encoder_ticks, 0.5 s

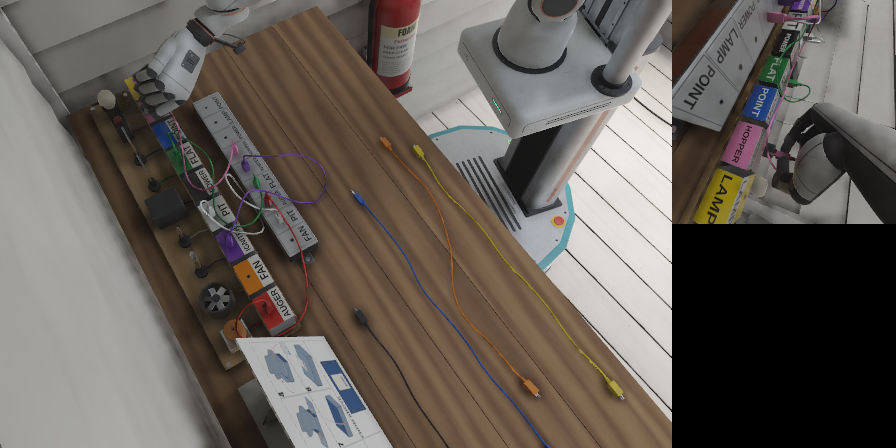R joints 20 59 66 -75 -44 4, 944 -177 105, 82 -28 -50, 31 95 -3, 0, tips 25 52 154, 27 79 156, 9 65 88, -15 61 79, -32 60 71. Torso joints 582. Base. Camera 808 773 1119, -15 -44 -89, -94 34 0
2277,2716,2799,1197,1545,2090,0,25,52,154,27,79,156,9,65,88,-15,61,79,-32,60,71,582,0,0,2048

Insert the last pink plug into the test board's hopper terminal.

2289,2742,2793,1272,1492,2069,0,27,64,149,28,68,150,9,64,89,-15,62,78,-31,60,72,582,0,0,2048
